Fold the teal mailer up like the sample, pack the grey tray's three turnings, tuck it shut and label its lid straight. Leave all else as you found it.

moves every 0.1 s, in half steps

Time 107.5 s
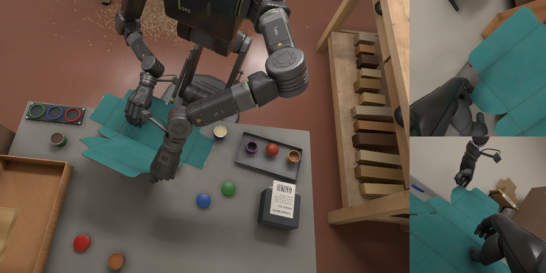C568 R451746365482571432482430431029t516528622i521571625m504572625r488572622l473574609e427743484 L478720314502600504546495589025t516481606i516425608m506456575r490460566l479461560e560643354

Rt501472501 L533456583496490501500
Rt502473501 L537468585497494503500i500502499e546462519
Rt502473502 L539480588497498503500e546466519
Rt502474502 L539490588497500500500
Rt502474502 L538500586497500500500
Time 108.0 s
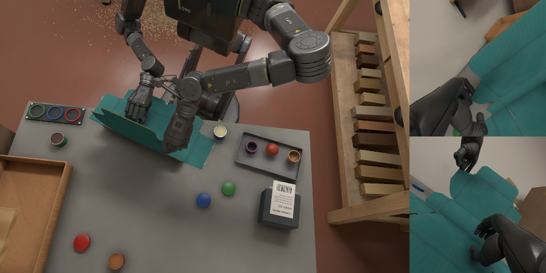C568 R451746365482571432482430431027t517529621i521571625m504572625r488572622l473574609e427743484 L487713336500600500542500591025t516481606i516425607m506456575r490460566l479461560e571634358

R501522502 L538510583496500501500i500503500
Rt501474502 L536520580e521500503
L532526570497500503500e508504501
L526528560e503516495
L522528550497502500500e505534488
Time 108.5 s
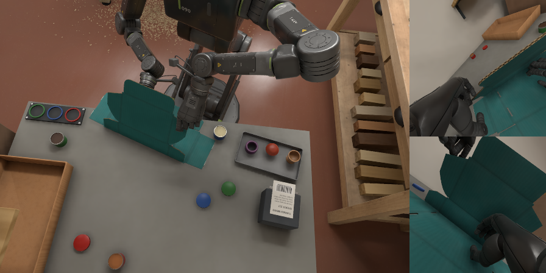C568 R451746365482571432482430431027t517530620i521571625m504572625r488572622l473574609e427743484 L496717354498600496541504591024t516481606i516426607m506456575r490460566l479461560e575635359

L512518529e505534488
Rt500478503i500498500m500499500 L501504502502500499500e506516495
Rt500503501i500489498m500496499 L485486468e503494503
Rt501520495i499481495m500491497 L470470436504500499500
Rt502523493i499483495m500491497 L458466415506500498500
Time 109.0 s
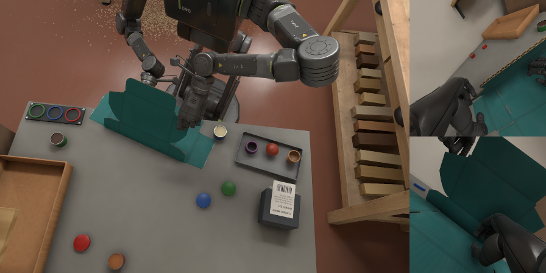C568 R451748366482572433482430431011t516538619i521561623m504566624r488572622l473574609e427743484 L495717352498600497542503591024t516481606i517427607m506456575r490460566l479461560e576638358

Rt498482505i500510502m500505501 L453470403506500498500i500500501
Rt498476507m500509503 L454482402506500498500e466496495
L456494403506500498500i500499500
Rt499478505 L457504408503500497500
Rt499476505 L459516411502500499500
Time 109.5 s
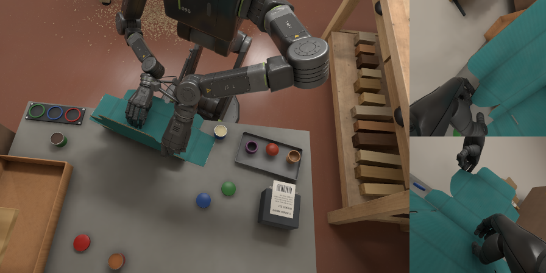C568 R451748365482571432482430431018t516538621i521570625m504571625r488572622l473574609e427743484 L484713328501600503542497591024t516481606i516426608m506456575r490460566l479461560e569638356

Rt498473504 L466522415e457524487
Rt498471504 L474526425500500500500
Rt498469503 L486524435
Rt498467503 L502524445
Rt498465503 L523520459
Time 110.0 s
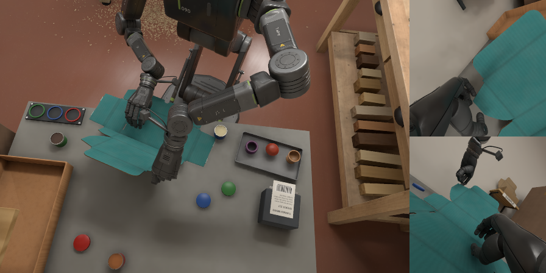C568 R451747365482571432482429431022t516534622i521571625m504571625r488572622l473574609e427743484 L479719310502600504542496591024t516481606i517426607m506456575r490460566l479461560e560645353

Rt498463502 L546522476
Rt497461501 L554534495
Rt497461501 L550548515
Rt498460500 L535548522
Rt498459500 L519534518e524526497
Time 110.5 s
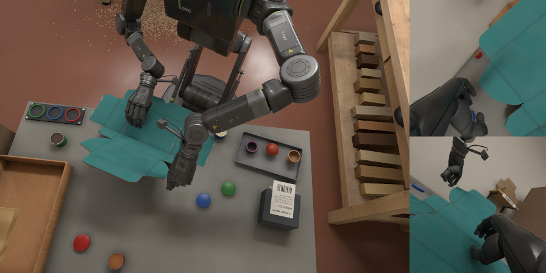C568 R451746365482571431482429432026t515530623i521571625m504571625r488572622l473574609e427743484 L490729309501600503542497591024t516481606i517426607m506456575r490460566l479461560e569650353

L505514509e514518498
Rt499461499 L500506503e507512499
Rt499462499
Rt499463499
Rt499464500
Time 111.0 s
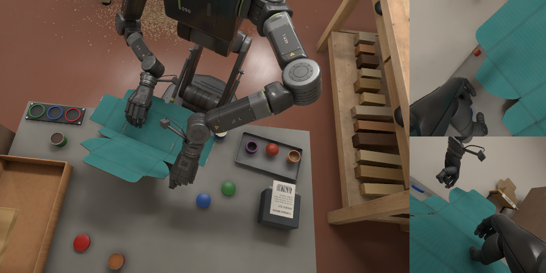C568 R451745365482571431482429432028t515528623i521571625m504571625r488572622l473574609e427743483 L491731310501600503542497591024t516481606i517426607m506456575r490460566l479461560e571653352

Rt500466500
Rt500467500
Rt500468500 Li500499501
Rt500468500 Lt501502504i500496506m500500504r500500501
Rt500469500 Lt503509513i500487515m499498521r500502512l500501504
Rt500470500 Lt501520517i502476516m498478542r498492538l500499525
Rt500471501 Lt498527512i504475509m498445544r495457553l497477545
